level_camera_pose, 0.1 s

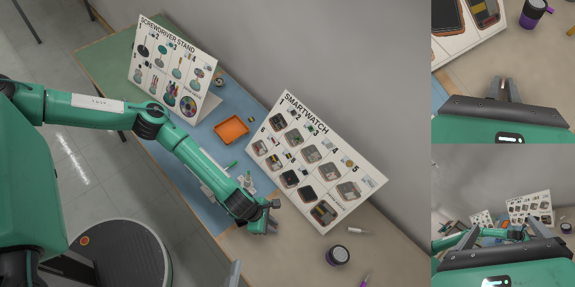R 89 537 56, 26 21 94, 87 37 -32, 110. L 206 1005 281, 63 76 -15, -22 0 -98, 18. Base. Camera 1021, 0 85 52, 100 -1 0
R522634264526521594587537468110 L551751320563576485478500402018 B500500500

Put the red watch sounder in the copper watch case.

L551751320562577485477499403018
